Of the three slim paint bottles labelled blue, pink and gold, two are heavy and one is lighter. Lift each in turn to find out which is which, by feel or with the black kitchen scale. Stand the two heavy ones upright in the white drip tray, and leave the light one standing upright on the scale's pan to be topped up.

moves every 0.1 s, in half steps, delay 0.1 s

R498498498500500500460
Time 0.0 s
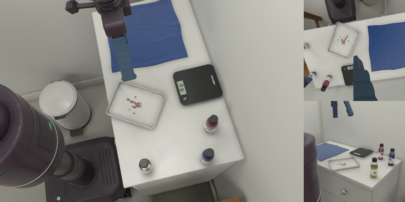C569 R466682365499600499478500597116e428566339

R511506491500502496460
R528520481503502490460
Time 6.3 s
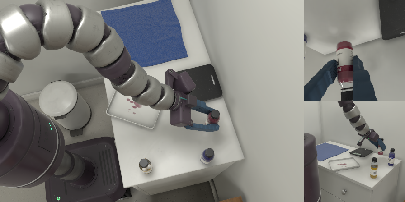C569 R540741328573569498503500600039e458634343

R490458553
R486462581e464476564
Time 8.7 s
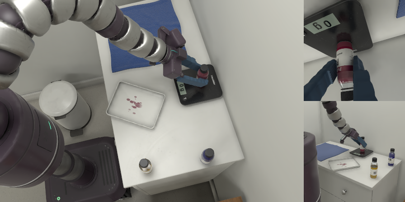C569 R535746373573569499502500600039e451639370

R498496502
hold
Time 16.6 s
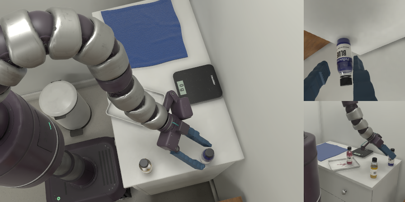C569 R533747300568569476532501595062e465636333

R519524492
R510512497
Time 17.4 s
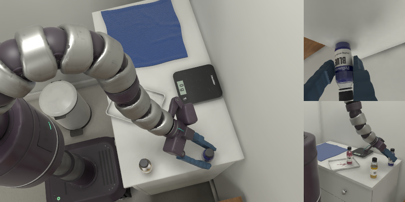C569 R536751298569569478531500595040e467640329

R498496502500500500490
R498496502500500500490
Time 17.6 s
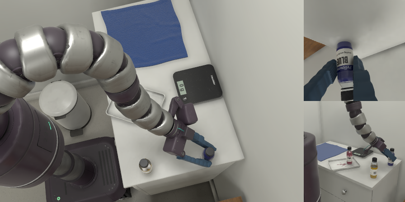C569 R536751298569569477531500595039e467640329

R498494500500500500490
R498482500
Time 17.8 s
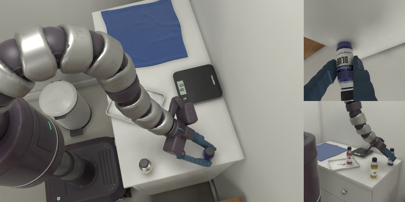C569 R536751299569569477531500595039e467640329

R498468500
R498452500
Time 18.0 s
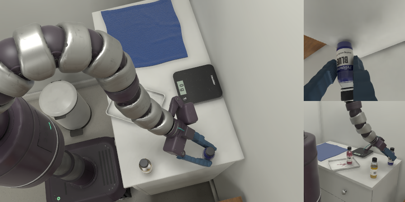C569 R536749298569569478531500595039e467639329

R498446500
R498462500
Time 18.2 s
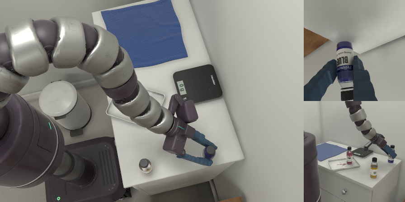C569 R536742298569569478531500595039e465632330

Re502488496
hold
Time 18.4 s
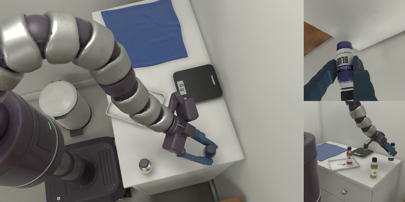C569 R536741298569569478531500595039e464631330

hold
R496478530500498500500
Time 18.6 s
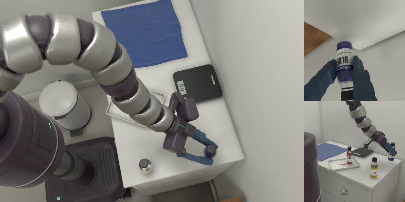C569 R536741298569569477531500595039e465630330

R497462562500496500500
R495464590500494500500
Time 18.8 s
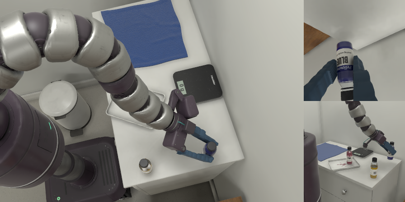C569 R536737304569569479530500595039e463627335

R497476606500492500500
R499484613500492500500
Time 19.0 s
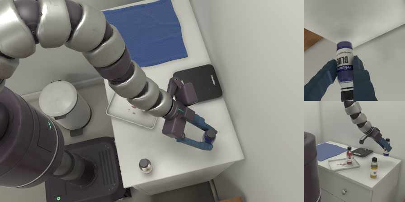C569 R536735312569569480528500596039e461627339

R498488617500492500500
R497492612500490500500e466506566
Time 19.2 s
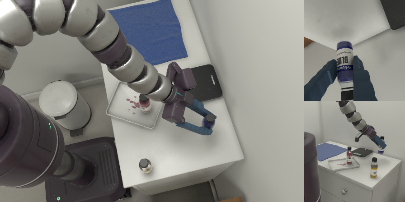C569 R536734328570569481525501597039e453628354

R496496614502488500500e483500554
R512488602498492496500
